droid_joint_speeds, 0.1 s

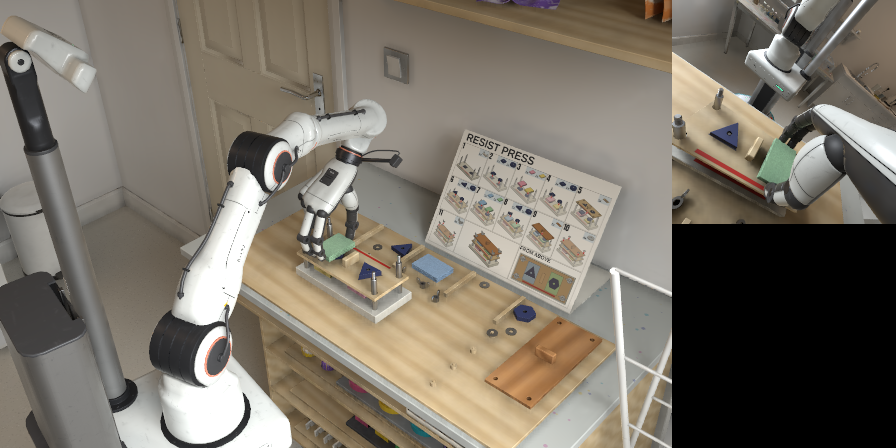R joints -25 42 68 -39 134 147, 533 243 110, 0 0 -100, -99 -14 0, 79, tips 22 17 177, 33 117 178, 9 117 178, -14 61 79, -31 59 72. Torso joints 495. Base. Camera -289 -1033 1185, 45 69 -56, 82 -58 -5

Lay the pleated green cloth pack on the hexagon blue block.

[0.00, 0.01, -0.03, -0.02, 0.03, -0.01, 0.41, 0.000, -0.031, 0.000, 0.001, 0.019, 0.001, 0.001, 0.017, 0.001, 0.000, 0.000, 0.000, 0.000, 0.000, 0.000, 0.000, 0.000, 0.000, 0.00]
